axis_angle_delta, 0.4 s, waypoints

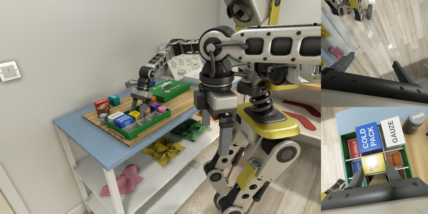R 519 -156 70, 35 29 -89, 65 -76 0, 58. L 305 343 247, 0 0 -100, 0 100 0, 110. Base. Camera 447 716 519, -5 -90 -44, -99 10 -9

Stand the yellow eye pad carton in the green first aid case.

right position: 0.0 0.0 0.0; rotation: -0.48 -0.24 0.84 0.3; gripper: 6.9
left position: 0.0 0.1 0.0
base: 0.0 0.0 0.0
